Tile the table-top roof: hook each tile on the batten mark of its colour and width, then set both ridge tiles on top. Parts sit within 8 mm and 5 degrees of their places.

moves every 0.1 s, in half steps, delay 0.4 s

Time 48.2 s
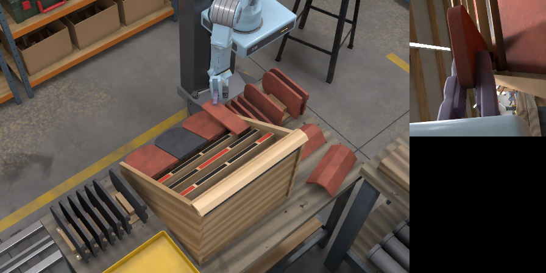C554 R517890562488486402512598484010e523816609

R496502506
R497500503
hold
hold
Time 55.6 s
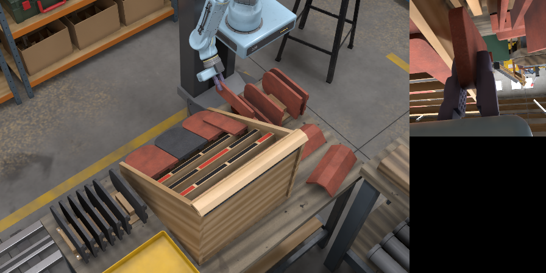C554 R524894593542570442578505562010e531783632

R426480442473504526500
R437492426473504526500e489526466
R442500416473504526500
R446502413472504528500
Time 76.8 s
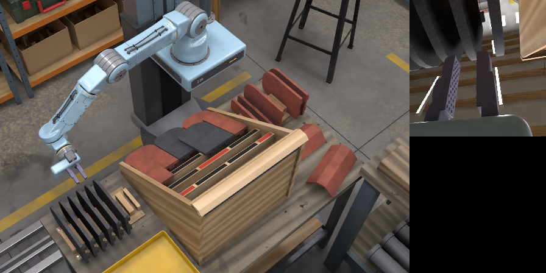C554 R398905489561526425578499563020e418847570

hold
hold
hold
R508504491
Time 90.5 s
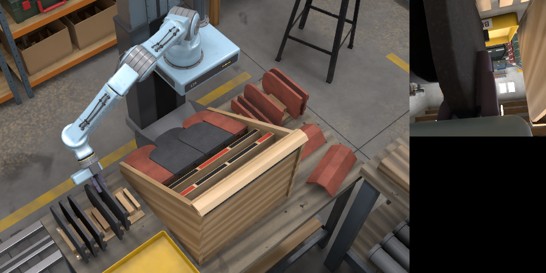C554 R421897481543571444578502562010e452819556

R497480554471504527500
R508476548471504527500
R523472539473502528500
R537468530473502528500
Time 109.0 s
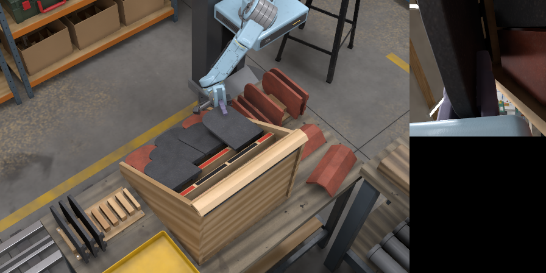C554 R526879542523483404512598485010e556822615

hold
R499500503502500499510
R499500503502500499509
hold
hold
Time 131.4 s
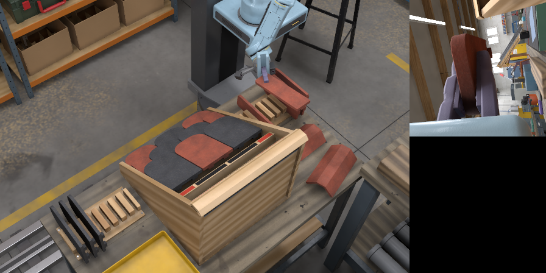C554 R560853559506485401512598486010e583789636

B499446500
B499441500
B498437501
B498433501
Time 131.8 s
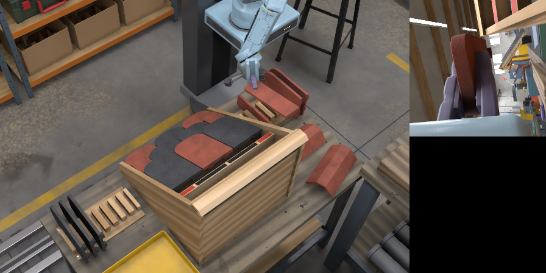C554 R549853549505484401513598485010e571789626

B499432500
B499431500
B498432501
B498433501
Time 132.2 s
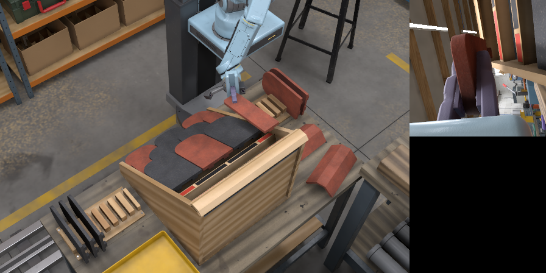C554 R527853532506484401513598485010e546789606

B499435500
B499438500
B498442501
B498446501
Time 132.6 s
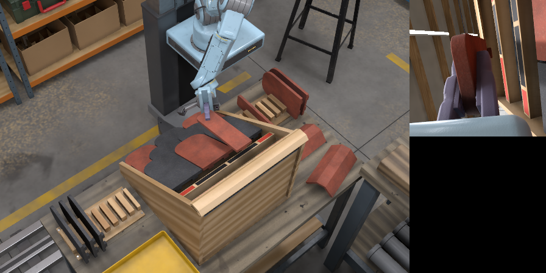C554 R507853515506484401513598485010e529789592

B499452500
B499458500
B499465500
B500473500
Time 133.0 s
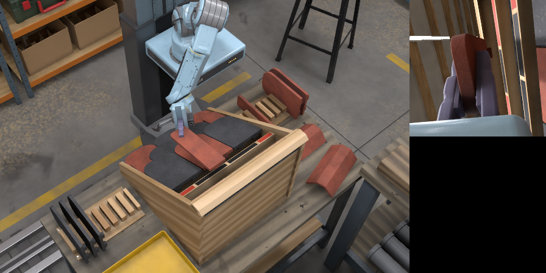C554 R483853496506484401513598485010e503789571

B500482500
B499489501
hold
hold
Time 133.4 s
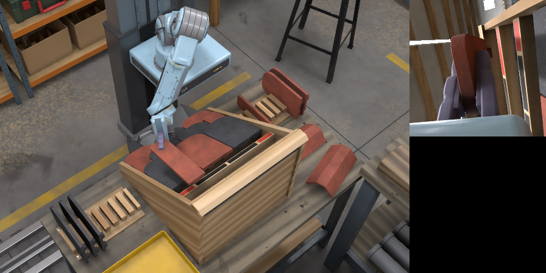C554 R470853485506484401513598485010e491789561

hold
hold
hold
hold
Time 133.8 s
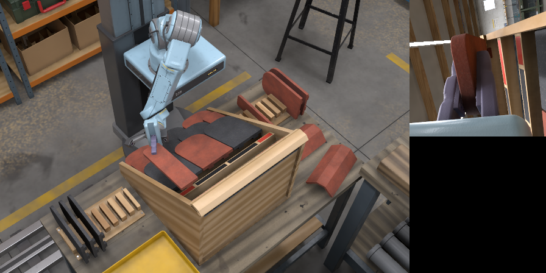C554 R467853482506484401513598485010e489789560

R502514499
R506532498
R508550493500502500500
R508556493
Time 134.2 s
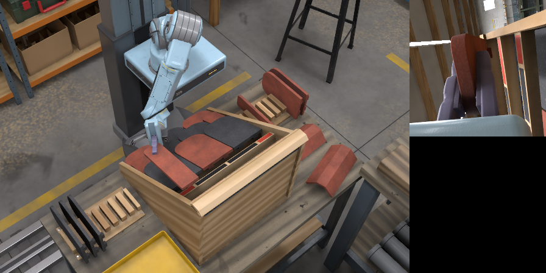C554 R467853483506484401513598485010e489789560

R507548496
R502534499
R497522505
R496514506
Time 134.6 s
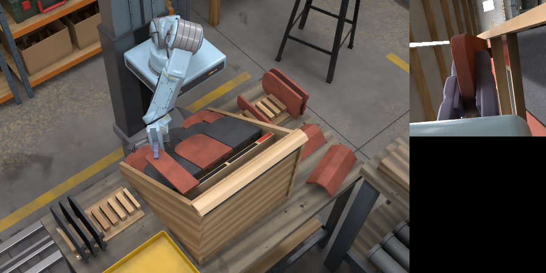C554 R469861482506485401512598485010e490794556

R495506504
hold
hold
hold
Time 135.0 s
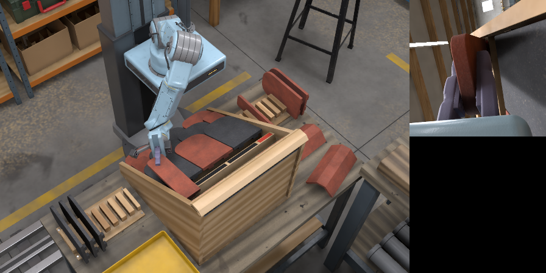C554 R469869482506484401513598485010e489801550

R500500500499500498500
hold
hold
hold
R500498500501500502510
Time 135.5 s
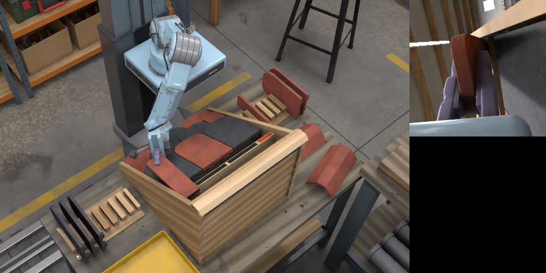C554 R469869482506483402513598484010e489801549

hold
hold
hold
R499504503503500501500
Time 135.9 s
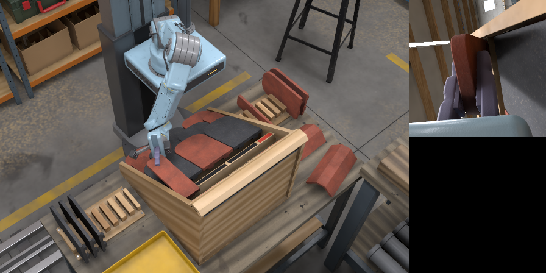C554 R469869482506483402513598484010e489802549

R494516508506502506500
R491530516511502509500
R484542520517502513500
R480546523518500515500
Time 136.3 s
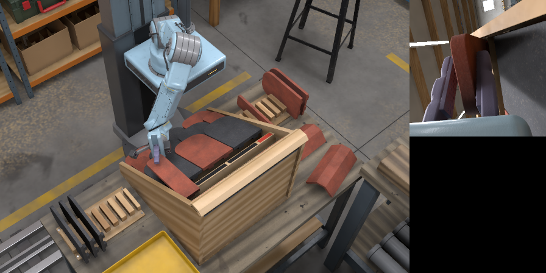C554 R469869482506484401513598485020e489801549

R480544528514500510500
R477534527509500503500
R480522522507500496500
R482510515506498487500
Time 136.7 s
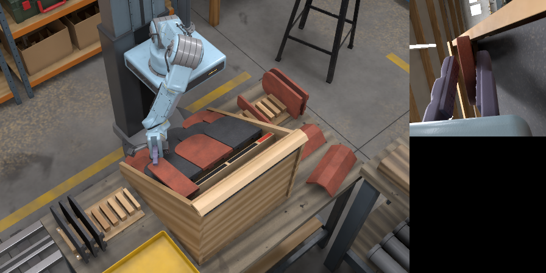C554 R466877486506495400503600495020e490804548

R480504511512496479500
R477498508516494472500
R479496507517492469500
R477498506517492469500
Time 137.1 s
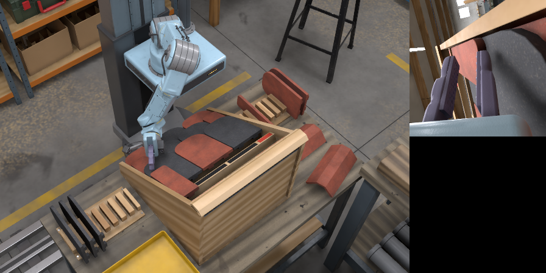C554 R462883490506500400504600501020e488806546

R470500506517494469500
R463502502517494469500
R454508501517492469500
R445514499517492469500
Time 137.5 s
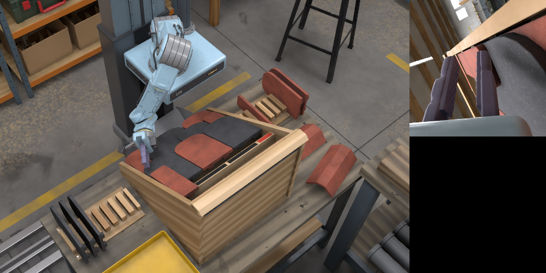C554 R457882492512510401524596513020e482802547

R431520496517494469500
R422524492517494469500
R413528491517492469500
R408530491517492469500e419538491
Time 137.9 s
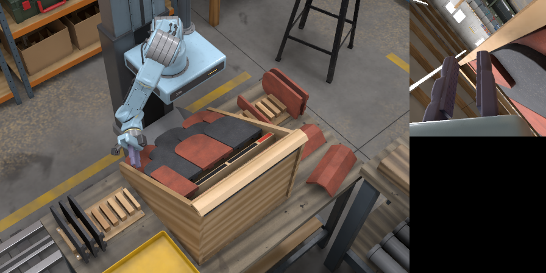C554 R447884492522520404547584528020e468800548

R406530489517494469500e418542494
R406532489519494468500e413544499
R406532491517494469500e413550504
R406532491517494469500e413556506
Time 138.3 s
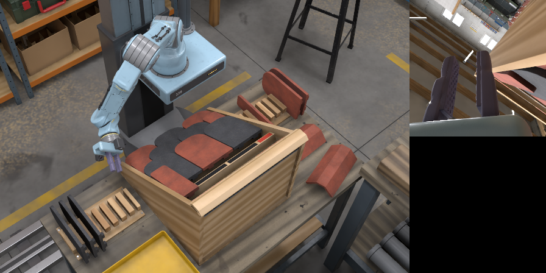C554 R429890490532526409562567541020e451806546

R408530489517494469500e417560509
R411528485517494469500
R419528478517494469500
R429522471517494469500
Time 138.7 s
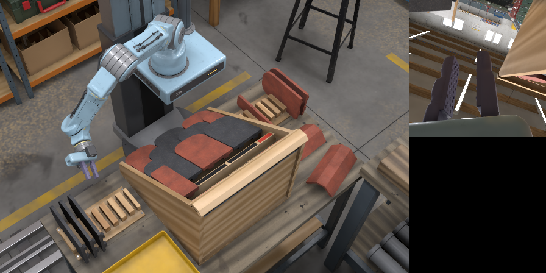C554 R411896487541529414572547550020e437814546

R440520465515494470500
R450516464515496474500
R466512469512496479500
R484504476506498487500
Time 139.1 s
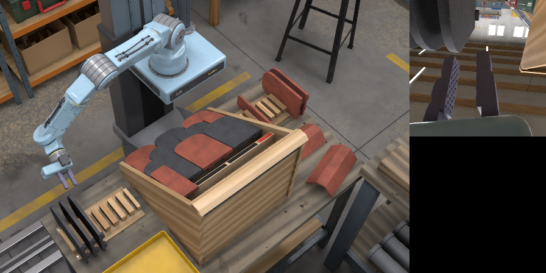C554 R391903482554528421578519560020e415832550

R494500487503500495500
hold
hold
hold
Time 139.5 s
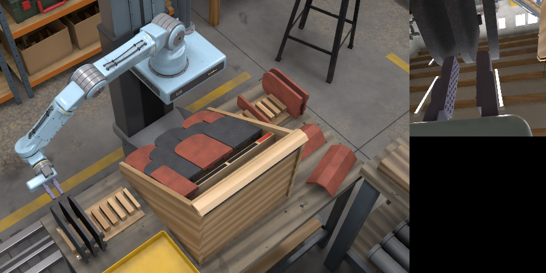C554 R383905476561526425577502564020e407844553

hold
hold
R502500499
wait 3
R511504488499500498500
R522510472
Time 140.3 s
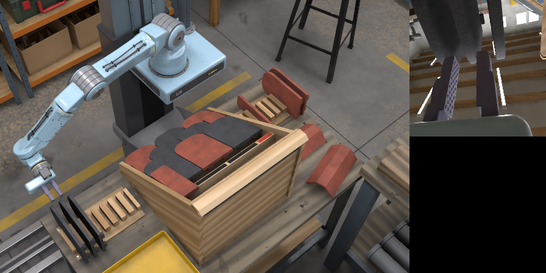C554 R383905475561526425577501563020e406846553

R537518452499502498500
R544520443
R538516449
R526510464
R510504480
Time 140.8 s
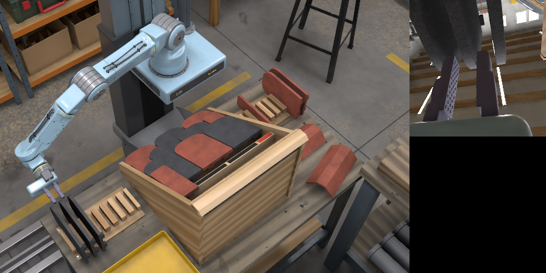C554 R386907471561525425577500563020e409849551

R499502490
hold
hold
hold
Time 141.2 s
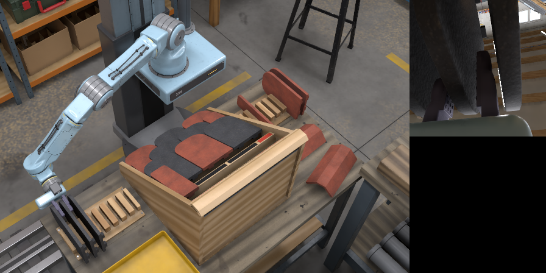C554 R394910461561525425578500563020e413854547

R500500500499500498479
hold
hold
hold
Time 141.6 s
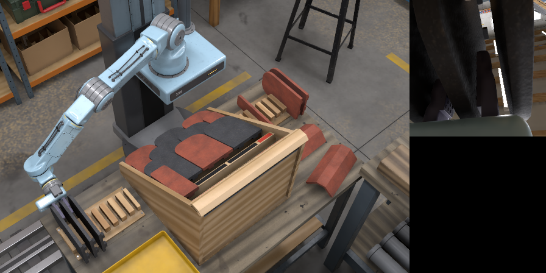C554 R393910461561525425578500563020e412855548

hold
hold
hold
hold
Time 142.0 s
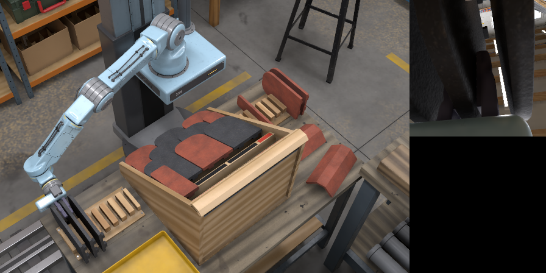C554 R393910461561524424578500563011e412855548

R500480500
R501460502
R499428503497500499500
R496412506
R487398517494500500500
R477400533491502505500e504416518
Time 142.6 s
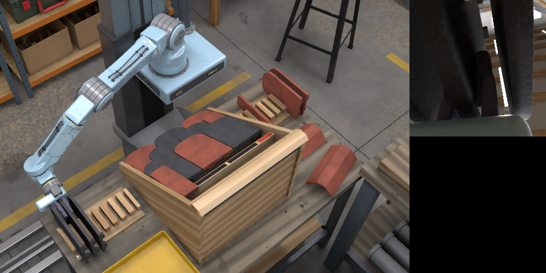C554 R393908461561525425578499563011e413851547

R479400545487502511500
R498400551484502514500
R528418547478502518500
R556436542474502523500
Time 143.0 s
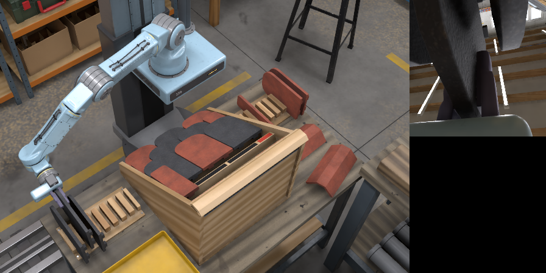C554 R392892462561525424578500563010e414839549

R582452536473502526500
R595464532471502527500
R604474527471502527500e579438503
R603478525471502527500
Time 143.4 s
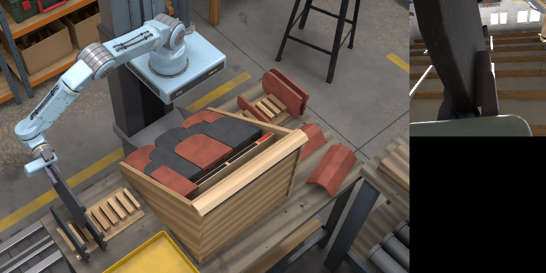C554 R393871474555523420578519559010e422812555

R606476526471502527500
R604476527471502527500
R606476528472504528500
R606476528472504528500e570464515
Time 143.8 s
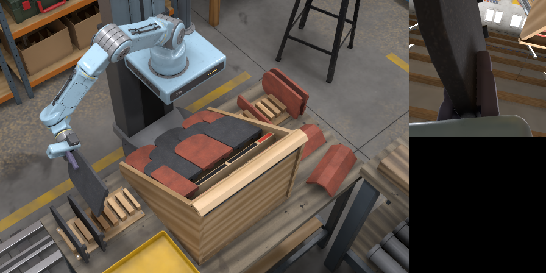C554 R410864480550518415574542552010e435800556

R604476527473502526500e564472515
R604476527473502526500e560474516
R604478527471502527500e556478515
R601480525471502527500
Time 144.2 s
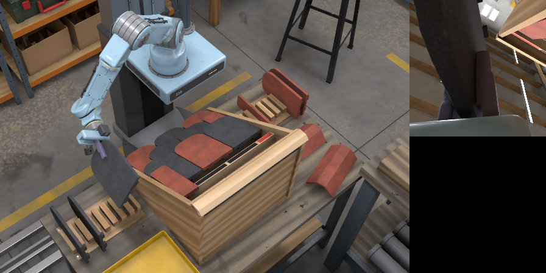C554 R432860486544510411564566539010e450789560

R604486522471502527500
R601492519473502526500
R599504513473502526500
R599512511471502527500
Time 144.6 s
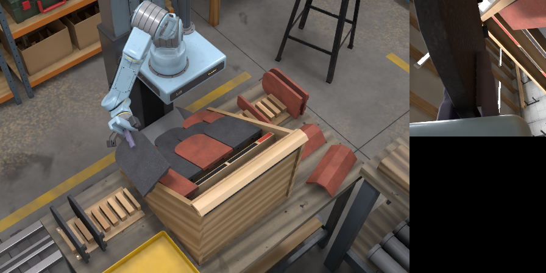C554 R454855493540501408549584523010e464783563

R597526506473502526500
R593534501475502525500
R568536496482502516500e540546463
R537532492490500508500
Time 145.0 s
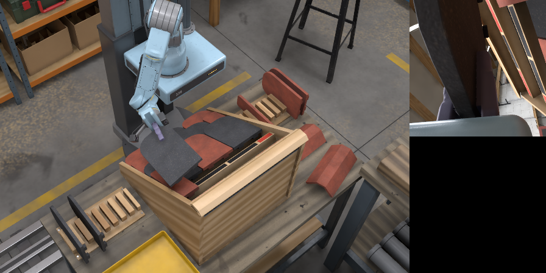C554 R479855498539490408529596501010e478783563

R515518493
R503504497
hold
hold
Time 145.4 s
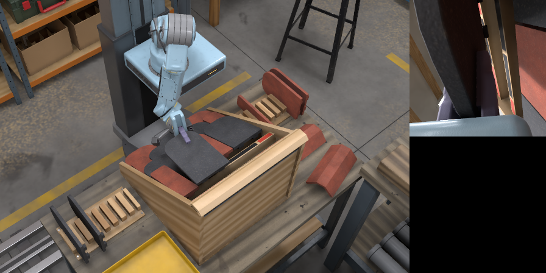C554 R495861498539483410514598487010e486790558

R499498498496500499500
hold
R500500500
R499502503496500499500
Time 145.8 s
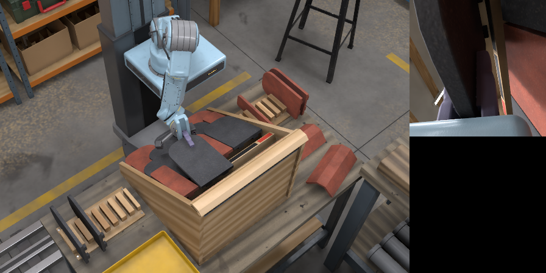C554 R497864497540482410512598486010e487793555

R498508501496498499500
R498514501496498499500
R497514503496498499500
R494510506
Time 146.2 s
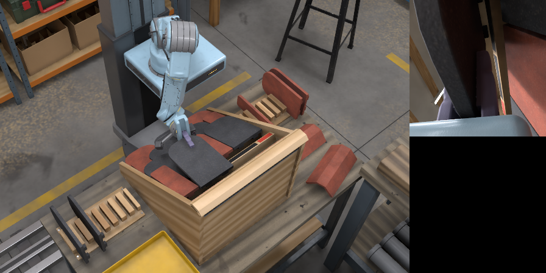C554 R497864497540482410512598485010e487794555

R496504506
R499500503
R498498501498500501500
hold
